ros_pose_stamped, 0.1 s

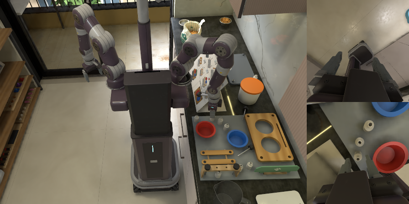R -69 -378 77, -4 -12 -99, -94 34 0, 46. L 238 369 143, 0 0 -100, 64 -77 0, 94. Base. Camera -949 -28 1260, 64 1 -77, -4 -100 -4
right_pose: {position: {x: -0.0695, y: -0.3782, z: 0.0766}, orientation: {x: 0.572, y: -0.818, z: 0.036, w: 0.052}}
right_gripper: {position: 0.0458}
left_pose: {position: {x: 0.2384, y: 0.3693, z: 0.1433}, orientation: {x: -0.941, y: -0.339, z: -0.002, w: 0.001}}
left_gripper: {position: 0.0940}
base: {forward: 0.0000, left: 0.0000, turn_left: 0.000}

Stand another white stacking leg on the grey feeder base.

right_pose: {position: {x: -0.0704, y: -0.3797, z: 0.0511}, orientation: {x: 0.572, y: -0.818, z: 0.036, w: 0.053}}
left_pose: {position: {x: 0.2382, y: 0.3691, z: 0.1434}, orientation: {x: -0.941, y: -0.339, z: -0.002, w: 0.002}}
